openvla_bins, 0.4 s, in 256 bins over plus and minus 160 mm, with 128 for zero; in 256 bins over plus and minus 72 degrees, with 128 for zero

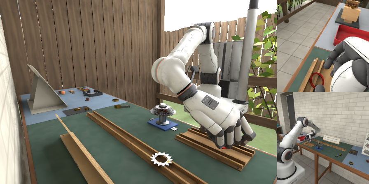R 280 155 503, 35 81 46, 63 16 -76, 28, tips 23 32 155, 23 101 156, 9 62 105, -14 57 94, -30 55 85. Base. Camera 302, -2 -97 -22

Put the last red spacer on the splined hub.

129 129 129 128 128 128 52 128 128 128 128 128 128 128 128 128 128 128 128 128 128 128 128 128 128
